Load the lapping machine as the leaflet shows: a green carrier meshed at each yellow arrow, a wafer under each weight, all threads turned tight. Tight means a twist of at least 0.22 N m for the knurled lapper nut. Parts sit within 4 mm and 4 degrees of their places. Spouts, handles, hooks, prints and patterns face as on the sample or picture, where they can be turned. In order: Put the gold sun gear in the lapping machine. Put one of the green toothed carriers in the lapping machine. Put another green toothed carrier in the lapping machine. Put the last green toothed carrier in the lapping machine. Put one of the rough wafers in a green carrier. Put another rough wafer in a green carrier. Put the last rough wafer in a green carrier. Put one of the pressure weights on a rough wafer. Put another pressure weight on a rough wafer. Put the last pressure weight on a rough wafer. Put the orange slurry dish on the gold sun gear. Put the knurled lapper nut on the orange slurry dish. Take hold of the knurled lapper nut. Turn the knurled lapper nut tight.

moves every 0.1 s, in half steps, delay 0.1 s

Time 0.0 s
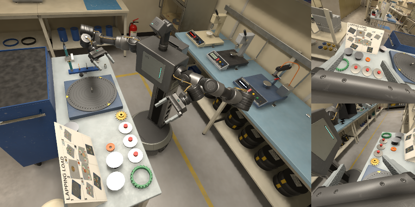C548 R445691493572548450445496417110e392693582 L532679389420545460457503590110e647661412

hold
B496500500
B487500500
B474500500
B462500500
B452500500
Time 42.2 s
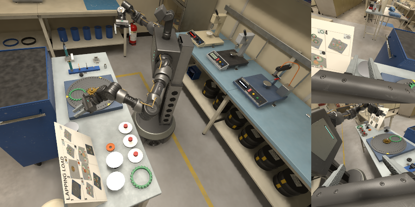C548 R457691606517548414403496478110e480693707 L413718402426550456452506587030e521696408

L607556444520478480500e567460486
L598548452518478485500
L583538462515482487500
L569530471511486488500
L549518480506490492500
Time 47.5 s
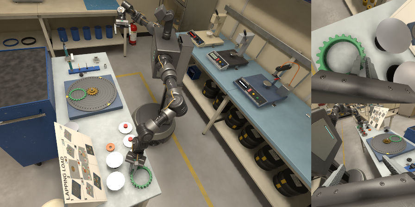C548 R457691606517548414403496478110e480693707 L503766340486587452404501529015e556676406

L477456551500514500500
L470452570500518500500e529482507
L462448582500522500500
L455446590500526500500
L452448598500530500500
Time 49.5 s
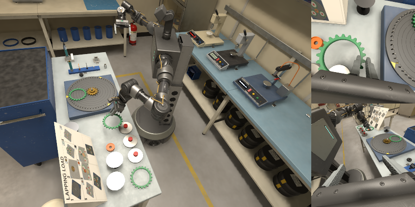C548 R457691606517548414403496478110e480693707 L456748437452587487476501597015e534689405

L454504617500534500500e397502521
L454504617500532500500e394494529
L454502617502532499500e395486536
L456502615502532499500e398474541
L456502610500530500500e402466545
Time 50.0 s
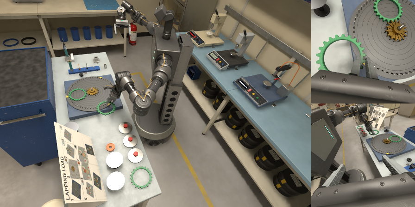C548 R457691606517548414403496478110e480693707 L444750466451587502504501600015e508690412

L461500603500526500500e408460549
L467500591500522500500e423458549
L472500576500518500500e439464543
L481508549501514502500e459484529
L492514525
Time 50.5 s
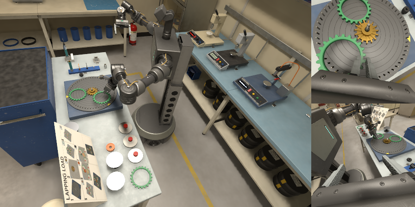C548 R456691606517548414403496478110e480693707 L435750489452587511524501597015e487681423

L498516507
L502514499500500500500
hold
hold
hold
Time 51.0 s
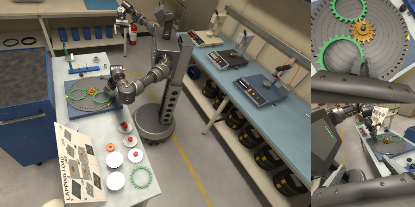C548 R457691606517548414403496478110e481693707 L435753491452587513526500597015e485682425

L500508500500498500500
L502518499
L502524499
L502522499
L500516500
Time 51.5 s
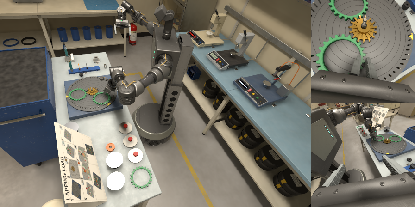C548 R457691606517548414403496478110e481693707 L435757491452587512525500597015e484684425

L501510502
L501506502
hold
hold
L500506500500500500515
hold
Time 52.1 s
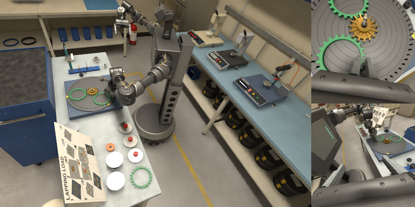C548 R457691606517548414403496478110e481693707 L435758491452587512525501597015e485686425

hold
hold
L498496501
L498486501
L502478490500496500500
L512476471500492500500
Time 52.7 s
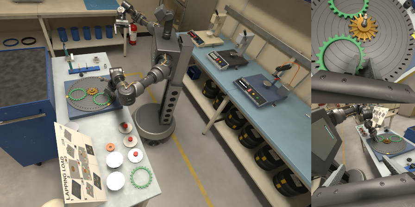C548 R457691606517548414403496478110e481693707 L434757491452587512525501597030e485686425

L525476443499486498500
L533478415499482498500
L543480396500476497500
L547482388502474499500
L550482385500472500500
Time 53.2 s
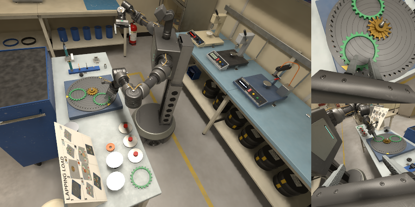C548 R456691606517548414403496478110e481693707 L441752476452587506513501599030e497682417

L551486387499470498500
L554488390500468497500
L555492388500468497500
L557494387500468497500
L561496389500468497500
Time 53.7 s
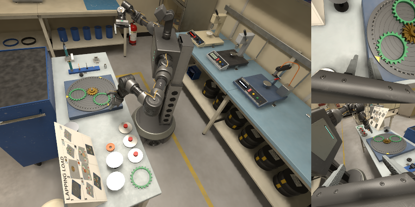C548 R457691606517548414403496478110e481693707 L454748447452588494487500599030e525683406

L562498390500468497500
L563500392499466498500
Re502500499 L566504395500468497500e592516504
L569508395500468497500e587516508
Re500502500 L568510398500468497500e586502512
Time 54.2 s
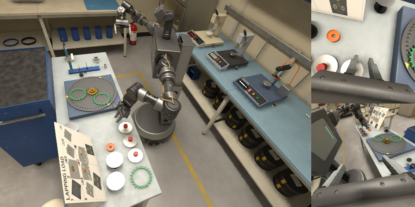C548 R457691606517548414403496478110e481693707 L469748420458589482460500592030e551685405

L571512398500468497500e575482515
Re501496502 L571510398500470497500e574476516
L573512397502468499500
L574514399502468499500
L574514399500468500500
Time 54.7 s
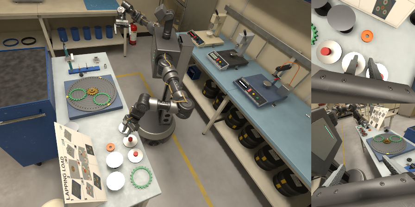C548 R457691606517548414403496478110e481693707 L487751394466590473437500578030e570683408

L574514401499468498500
L574512401500468497500e532504513
L572512403502470499500
L573512400502470499500
L574512399502470499500
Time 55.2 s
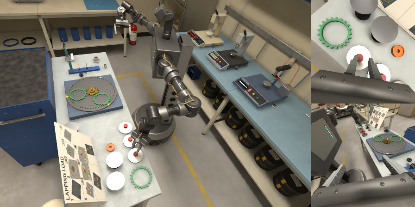C548 R457691606517548414403496478110e481693707 L506754369475591466418500558030e579683412

L571512398502470499500e497502500
L570510400499472498500e488504495
L565508401499472498500e477504491
L559506411500474500500
L548504426500480500500
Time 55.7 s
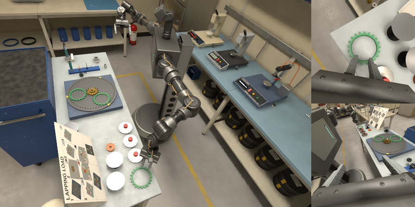C548 R457691606517548414403496478110e481693707 L524757344485591462407500536030e578683411

L530502449499486498500
L515500472
L504500489
L500500497500498500500
hold
